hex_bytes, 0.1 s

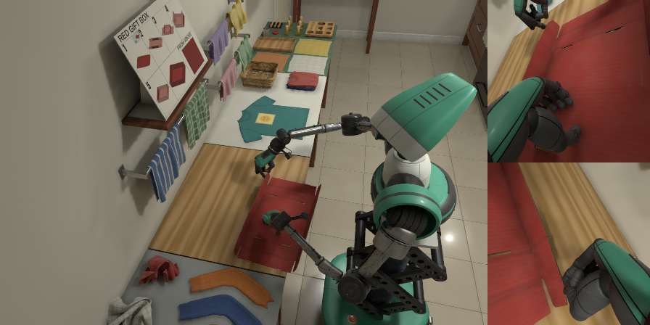R 28 1262 1254, 1 100 1, -94 1 -34, 0, tips 21 44 80, 18 46 124, 6 43 75, -10 40 66, -22 39 60. L 66 1287 955, -1 100 2, 23 2 -97, 37, tips 16 -27 122, 21 -78 125, 4 -81 125, -13 -83 122, -27 -85 110. Base. Camera 1303, -4 68 73, 100 6 0

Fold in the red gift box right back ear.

8447AE7EC800800800FFF8008008008008008008008008008008008008008008008008008008008008006BA800800800800800800800800800800800800800800800800800800
